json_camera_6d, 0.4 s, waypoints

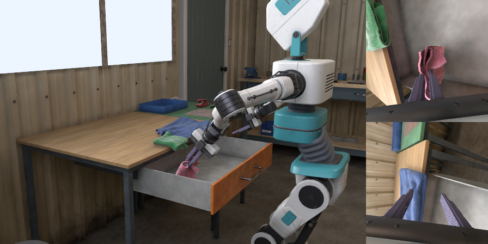R 280 21 2079, -74 39 55, 42 90 -7, 76. L 19 189 1606, -52 70 49, 67 69 -27, 10. Base. Camera 1303, 0 -98 -22
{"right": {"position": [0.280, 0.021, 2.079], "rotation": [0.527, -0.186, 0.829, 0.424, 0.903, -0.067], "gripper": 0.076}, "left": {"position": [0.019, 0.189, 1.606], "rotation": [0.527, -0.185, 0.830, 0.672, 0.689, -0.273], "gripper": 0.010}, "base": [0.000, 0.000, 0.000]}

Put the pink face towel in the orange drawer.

{"right": {"position": [0.280, 0.021, 2.079], "rotation": [0.527, -0.186, 0.829, 0.424, 0.903, -0.067], "gripper": 0.076}, "left": {"position": [0.074, 0.258, 1.586], "rotation": [0.527, -0.182, 0.830, 0.750, 0.559, -0.354], "gripper": 0.006}, "base": [0.000, 0.000, 0.000]}
